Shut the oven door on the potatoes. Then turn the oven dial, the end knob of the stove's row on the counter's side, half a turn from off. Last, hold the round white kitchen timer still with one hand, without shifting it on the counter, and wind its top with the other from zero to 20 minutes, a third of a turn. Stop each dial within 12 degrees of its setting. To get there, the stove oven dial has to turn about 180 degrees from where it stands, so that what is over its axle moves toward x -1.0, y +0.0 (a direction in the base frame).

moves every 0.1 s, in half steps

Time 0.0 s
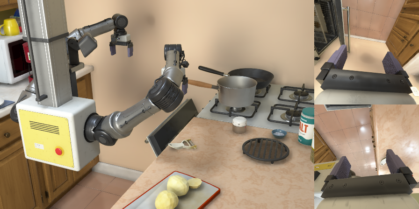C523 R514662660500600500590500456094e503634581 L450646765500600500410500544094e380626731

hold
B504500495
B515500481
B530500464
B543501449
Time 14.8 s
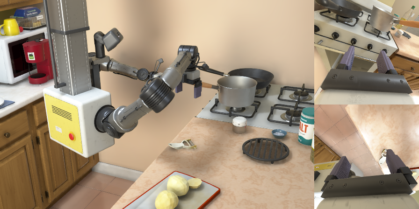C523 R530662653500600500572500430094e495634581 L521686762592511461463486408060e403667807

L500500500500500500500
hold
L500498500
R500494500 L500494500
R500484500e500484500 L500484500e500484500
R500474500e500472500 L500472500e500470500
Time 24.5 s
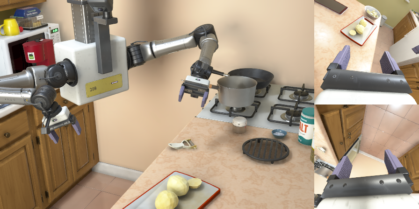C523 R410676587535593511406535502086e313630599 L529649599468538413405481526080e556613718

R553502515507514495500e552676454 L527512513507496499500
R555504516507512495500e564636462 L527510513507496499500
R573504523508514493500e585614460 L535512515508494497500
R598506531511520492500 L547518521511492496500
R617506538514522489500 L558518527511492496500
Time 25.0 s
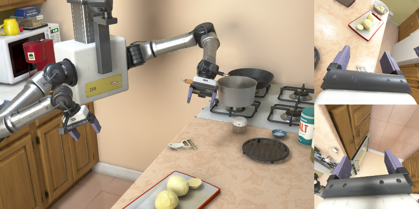C523 R431677593542590513410540520086e334668587 L538653604474545415404481519080e557612722

R623506539516524490500 L561522530513492497500
R619506539518524491500 L557522529513492497500
R617504538519524489500 L557522529513492497500
R618504537519522489500 L559522530513490497500
R620506538519522489500 L559520530513490496500
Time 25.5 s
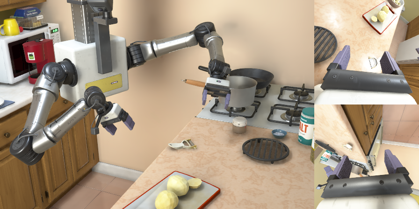C523 R464678604553583517421541545086e370685582 L555658612482556419402482509080e558613729

R620508538519522489500 L558520527513492496500
R620506538521522490500 L558522527513492497500
R617506538522522491500 L559524530511490496500
R616506536521522490500 L556522530512490495500
R618508537521522490500 L555520532513488496500
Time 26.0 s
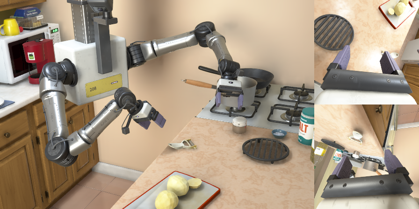C523 R496680614564574520436537568086e400693588 L570664620491565425401485499080e559614732

R620508538522520491500 L555520534515488496500
R618508537524520492500 L551520537515488496500e504508515
R619508535524520492500 L548520538516486495500e506518519
R617508534522518491500 L544518538514486494500e505514516
R617506534523518489500 L538516535514488494500e504510515
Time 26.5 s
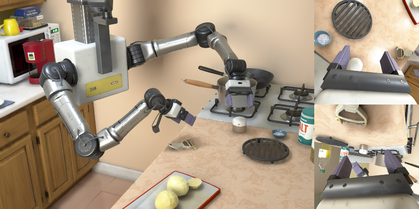C523 R529681625572565523451524584086e426696603 L584669630503575434402491485080e560615736

R617506534525518490500 L533516532513488496500e503510513
R617508534526518493500 L530514530513488496500e503512513
R612510531524516492500 L524512528512490495500e503510513
R603508527521516493500 L519508525511490496500e502504510
R588508521519514494500 L513508522511492496500e501502507
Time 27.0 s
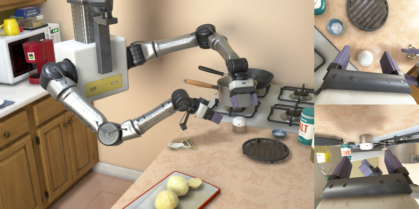C523 R557682634579556525464509593086e446691620 L590673637511582443403496475080e560618740

R570506517516510495500 L511508519508492497500e500502509
R549508509513508497500e526478520 L506506514505494498500e501506507
R530506504508506497500e516484508 L504504511505496498500e501508507
R515506496
R506502496 L499500502
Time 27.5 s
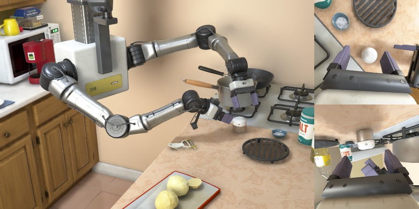C523 R569683638582551525470501595086e454686626 L592674641516584449404500471080e561619741

hold
L500500500
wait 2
R500502500502500501487 L500500500500500500491
R506508501 L498506499
R513514504 L494514499
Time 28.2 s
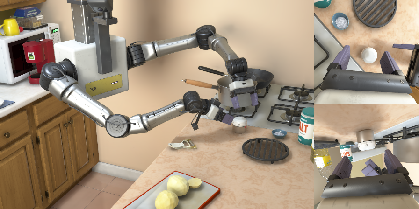C523 R570685638582551526470500595085e454685627 L591675641516584449404500471075e561619741

R522524509 L487526498
R530536511 L486534497
R538542513501502498500 L486538497
R540542513 L484540496
R534540513500500500500e525468521 L488534496500498500500
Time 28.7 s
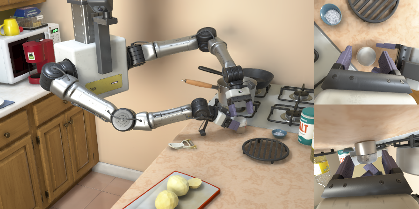C523 R579695641582550526471499596073e460681634 L588684640516584449404500471071e561622740

R527534509e521460504 L492528498
R516526504e513468496 L496520498
R508518502e508480497 L498516499
R504512500e504488497 L498510499
R503508499e503492499 L498506499
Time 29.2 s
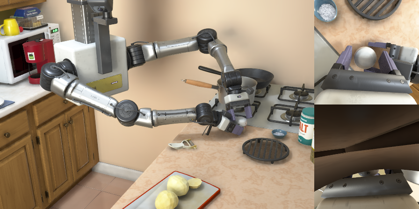C523 R583700642582551525471500596073e463674634 L587689640516584449405500470071e562624739

Re501496498 L500502500
hold
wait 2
L500502500
hold
L502502501
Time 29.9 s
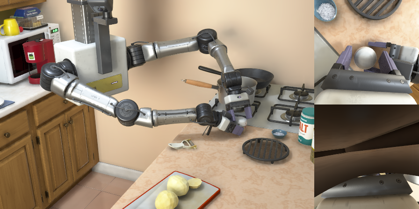C523 R583700642582551525471500596073e463674634 L587689640516584449405500470071e562624739

hold
hold
hold
R500500500500500500496 L500500500500500500496
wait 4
R499500502500500500496 L500500500500500500496
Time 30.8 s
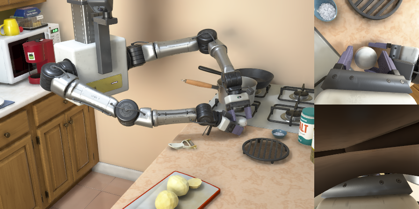C523 R583700642582551525471500596069e463674634 L587689640516584449405500470067e562624739

hold
R500502500500500500496 L500500500500500500496
hold
R500500500500500500496 L500500500500500500496
hold
